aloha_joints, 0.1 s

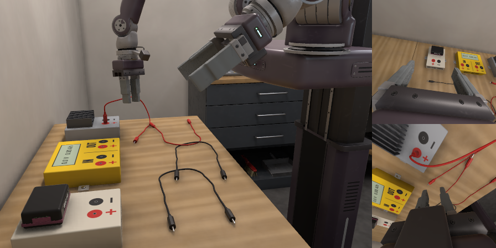R joints 8 35 26 97 17 25 23, 432 -214 984, -2 13 -99, -73 -68 -7, 31. L joints 46 -12 46 137 128 48 7, 350 300 1137, 80 -1 -60, -3 -100 -1, 94. Torso joints 843. Base. Camera 467 794 1215, -20 -93 -30, -98 21 0
[0.806, -0.213, 0.810, 2.399, 2.228, 0.837, 0.125, 1.00, 0.144, 0.607, 0.458, 1.692, 0.296, 0.445, 0.395, 0.33, 0.843, 0.000, 0.000, 0.000]

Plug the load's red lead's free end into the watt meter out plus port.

[0.805, -0.213, 0.809, 2.399, 2.229, 0.837, 0.125, 1.00, 0.204, 0.665, 0.446, 1.636, 0.514, 0.603, 0.434, 0.33, 0.843, 0.000, 0.000, 0.000]
